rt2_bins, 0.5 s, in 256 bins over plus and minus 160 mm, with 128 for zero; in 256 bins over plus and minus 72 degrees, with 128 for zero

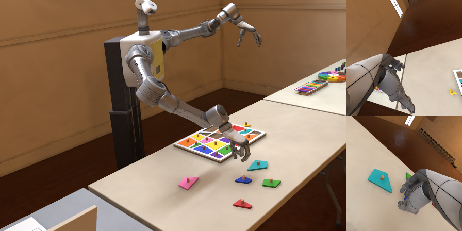R 621 -443 79, -1 0 -100, 93 -36 -1, 24, tips 15 31 134, 25 70 136, 7 71 136, -11 44 71. L 625 264 477, 0 0 -100, -100 0 0, 104, tips 9 10 133, 25 -112 135, 7 -113 135, -11 -113 131. Base. Camera 740 -1995 892, -25 90 -35, 97 24 -7

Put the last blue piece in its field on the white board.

0 146 70 112 128 128 130 197 128 128 128 128 128 128 128 128 128 128 128 128 128 128 128 128 128 128 0 128 128 128 128 128 128 128 128 128 128 128 128 128 128 128
